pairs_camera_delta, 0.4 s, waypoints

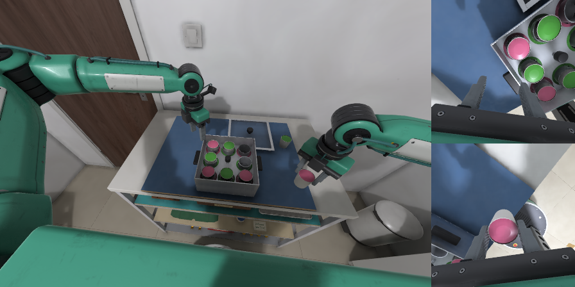R 293 101 461, 0 68 73, 62 58 -53, 47. L -69 -42 566, 2 67 74, 62 57 -53, 56. Base. Camera 567, 0 -68 -74

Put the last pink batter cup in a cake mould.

R: position x=-96 y=-95 z=+47 rotation rx=-0.1 ry=+0.1 rz=+0.0 grip=-3 | L: position x=-149 y=+15 z=-29 rotation rx=-0.1 ry=-0.3 rz=+0.3 | base forward=+0 left=+0 turn_left=+0.0
